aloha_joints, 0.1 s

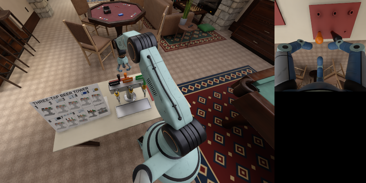R joints 2 54 63 0 59 -48, 641 -23 160, -1 0 -100, 70 71 0, 46, tips 0 -31 133, 27 15 132, -27 15 133. Torso joints 310. Base. Camera 30 176 788, 46 -26 -85, -49 -87 0
[0.037, 0.936, 1.092, 0.007, 1.029, -0.837, 0.32, 0.000, -0.031, 0.133, 0.027, 0.015, 0.132, -0.027, 0.015, 0.133, 0.310, 0.000, 0.000, 0.000]

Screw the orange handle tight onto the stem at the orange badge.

[0.036, 0.943, 1.095, 0.002, 1.012, -0.851, 0.33, 0.000, -0.031, 0.133, 0.027, 0.015, 0.133, -0.027, 0.015, 0.133, 0.310, 0.000, 0.000, 0.000]
